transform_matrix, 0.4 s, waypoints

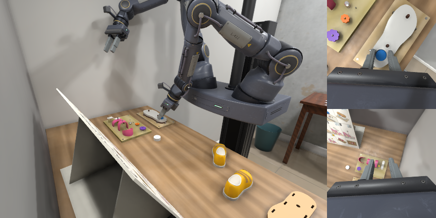R 499 -354 1155, 54 21 -82, 36 -93 0, 35. L 305 -197 823, 26 -42 -87, -85 -53 0, 31. Base. Camera 767 447 1173, -55 -75 -37, -81 59 2
right matrix: 0.762 0.362 0.537 0.499 0.294 -0.932 0.211 -0.354 0.577 -0.003 -0.817 1.155; gripper: 0.035
left matrix: 0.457 -0.851 0.261 0.305 -0.737 -0.526 -0.425 -0.197 0.498 0.001 -0.867 0.823; gripper: 0.031
base: 0.000 0.000 0.000

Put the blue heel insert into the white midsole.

right matrix: 0.762 0.362 0.537 0.499 0.294 -0.932 0.210 -0.354 0.577 -0.002 -0.817 1.155
left matrix: 0.457 -0.851 0.260 0.306 -0.737 -0.525 -0.425 -0.197 0.498 0.002 -0.867 0.824; gripper: 0.039
